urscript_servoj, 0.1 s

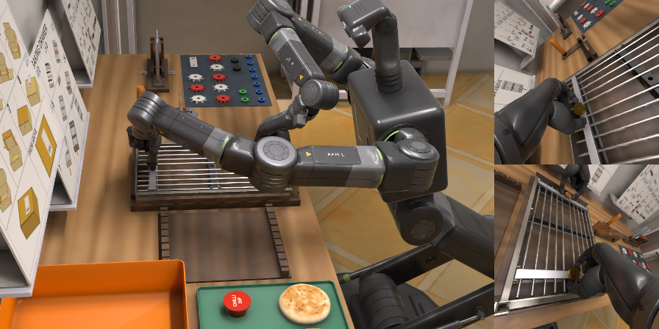R joints 138 6 -97 124 94 -99 141, 369 2 883, 0 -1 -100, 89 -45 0, 21, tips 15 22 124, 15 72 125, 6 44 74, -10 40 66, -22 39 59. L joints 108 8 -76 39 110 -79 -53, 671 6 883, 0 0 -100, -11 99 0, 21, tips 15 -22 124, 15 -72 125, 7 -44 69, -10 -41 60, -22 -40 55. Torso joints 131. Base. Camera 639 1454 1803, -12 -83 -54, -99 11 5
servoj([2.4154, 0.1013, -1.6880, 2.1701, 1.6362, -1.7212, 2.4541]) # right
rq_move(200) # right
set_thumb([0.015, 0.022, 0.124]) # right
set_index([0.015, 0.072, 0.125]) # right
set_middle([0.006, 0.044, 0.074]) # right
set_ring([-0.010, 0.040, 0.066]) # right
set_little([-0.022, 0.039, 0.059]) # right
servoj([1.8854, 0.1325, -1.3214, 0.6796, 1.9227, -1.3798, -0.9194]) # left
rq_move(199) # left
set_thumb([0.015, -0.022, 0.124]) # left
set_index([0.015, -0.072, 0.125]) # left
set_middle([0.007, -0.044, 0.069]) # left
set_ring([-0.010, -0.041, 0.060]) # left
set_little([-0.022, -0.040, 0.055]) # left
set_torso([0.131])
set_base([0.000, 0.000, 0.0000])

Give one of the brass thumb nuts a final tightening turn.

set_index([0.016, 0.072, 0.125]) # right
set_ring([-0.010, 0.040, 0.065]) # right
set_little([-0.021, 0.040, 0.058]) # right
servoj([1.8863, 0.1338, -1.3213, 0.6845, 1.9225, -1.3793, -0.9155]) # left
rq_move(200) # left
set_thumb([0.015, -0.021, 0.124]) # left
set_middle([0.006, -0.043, 0.074]) # left
set_ring([-0.010, -0.041, 0.063]) # left
set_little([-0.022, -0.040, 0.057]) # left
set_base([0.000, 0.000, -0.0002])
